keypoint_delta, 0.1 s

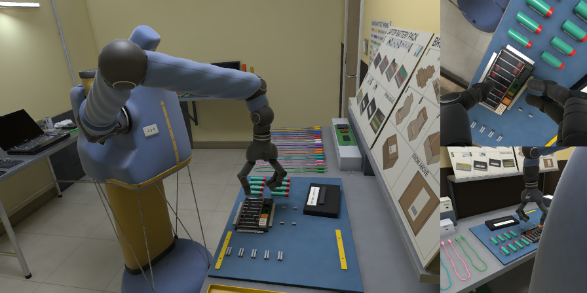R 89 559 993, -7 100 -3, 97 8 24, 61, tips 0 -51 176, 15 33 161, -15 33 161. Base. Camera 1454, -4 36 93, 99 10 0

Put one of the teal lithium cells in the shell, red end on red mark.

R502500521517501495476500500t500512487i500491499m500491499 B500500500
